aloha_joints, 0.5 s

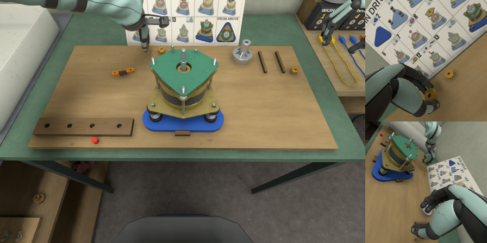R joints 55 79 -4 106 -110 107 132, 496 -303 1025, 1 0 -100, 59 81 0, 33, tips 12 17 104, 20 62 105, 5 62 105. L joints 124 44 -118 82 95 -56 95, 677 115 887, 0 0 -100, -99 -12 0, 19, tips 13 -22 104, 20 -53 105, 5 -53 105. Torso joints 149. Base. Head 0 46. Camera 202 -1 1241, 49 0 -87, 0 -100 0
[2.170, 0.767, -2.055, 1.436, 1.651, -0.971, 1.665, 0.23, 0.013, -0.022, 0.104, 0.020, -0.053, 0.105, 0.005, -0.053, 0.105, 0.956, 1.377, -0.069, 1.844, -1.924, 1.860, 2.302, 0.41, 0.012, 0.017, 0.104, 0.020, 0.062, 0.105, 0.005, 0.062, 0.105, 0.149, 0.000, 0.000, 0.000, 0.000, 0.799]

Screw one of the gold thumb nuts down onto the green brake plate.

[2.467, 0.729, -2.115, 1.468, 2.041, -1.343, 1.997, 0.04, 0.014, -0.040, 0.099, 0.019, -0.045, 0.103, 0.005, -0.044, 0.101, 0.959, 1.378, -0.067, 1.844, -1.923, 1.862, 2.302, 0.41, 0.012, 0.016, 0.105, 0.020, 0.062, 0.105, 0.005, 0.062, 0.105, 0.148, 0.000, 0.000, 0.000, 0.000, 0.799]
